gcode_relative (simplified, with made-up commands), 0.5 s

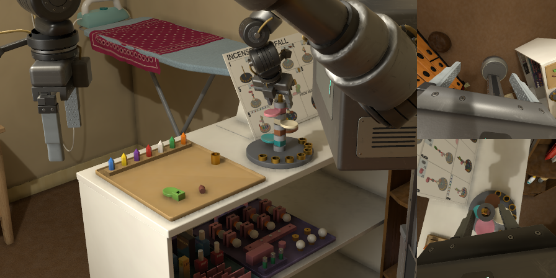R 155 -736 956, -25 -50 -83, -89 46 0, 53. L 547 285 1301, 0 0 -100, 0 -100 0, 110. Camera 310 1188 1688, 3 -91 -40, -100 -2 -3

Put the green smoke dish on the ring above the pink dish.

T1 G91 G1 X53.4 Y57.7 Z9.5 A4.5 B-2.1 C10.4 S50.3
